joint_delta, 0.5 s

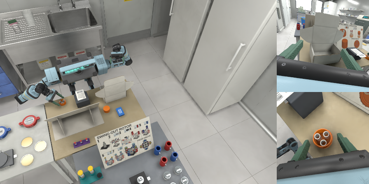R joints 101 72 -16 136 -71 83 8, 440 -239 35, 37 56 -74, 83 -56 0, 80. L joints 24 73 101 140 -72 73 26, 347 365 231, 93 -35 -7, -35 -94 -4, 110. Torso joints 114. Base. Camera 1647 -79 1483, -55 30 -78, 42 90 5

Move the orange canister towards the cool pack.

R486485480513463485509500
